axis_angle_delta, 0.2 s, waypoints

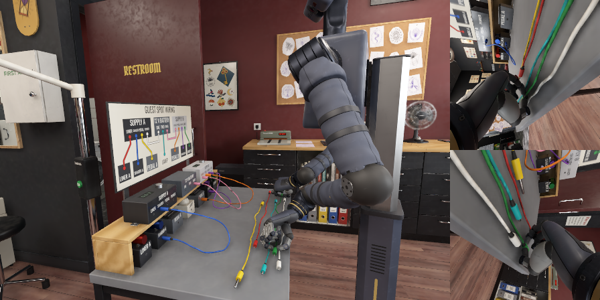R 298 -237 1, 18 -64 -75, 98 19 8, 0, tips 16 36 106, 19 58 108, 7 43 67, -10 40 60, -21 40 54. L 161 252 1, -16 64 -75, -95 -31 -7, 0, tips 14 -35 105, 19 -57 108, 7 -43 65, -9 -41 58, -21 -40 53. Base. Camera -74 915 435, 52 -84 -16, -86 -52 -3

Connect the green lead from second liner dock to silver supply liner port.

right position: -0.1 0.0 -0.3; rotation: -0.34 0.94 -0.02 0.5; thumb: 0.3 1.3 -0.8; index: 0.2 -1.5 -0.9; middle: 0.0 0.0 -0.3; ring: 0.0 0.1 -0.3; little: 0.0 0.1 -0.1
left position: 0.1 0.2 -0.4; rotation: 0.69 0.68 -0.23 0.3; gripper: 0.0; thumb: 0.5 -1.4 -0.7; index: 0.2 1.3 -0.8; middle: 0.0 -0.1 -0.2; ring: -0.1 -0.1 -0.1; little: 0.0 -0.1 -0.1
base: 0.0 0.0 0.0
